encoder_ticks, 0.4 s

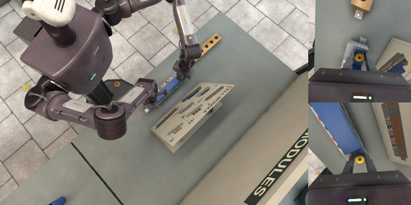R joints 111 -7 -130 103 -45 12 -34, 371 38 891, 0 -1 -100, 77 -64 1, 32. L joints 88 56 -107 103 -72 -5 43, 447 271 891, -1 -1 -100, 100 -6 -1, 32. Torso joints 775. Base. Camera 520 -192 1976, -12 22 -97, 88 48 0
3310,1974,566,3221,1537,2179,1665,32,3049,2685,835,3221,1224,1992,2536,32,775,0,0,2048

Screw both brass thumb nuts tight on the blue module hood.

3306,1975,565,3219,1538,2176,1120,32,3006,2687,887,3215,1202,1972,3075,32,777,0,0,2048
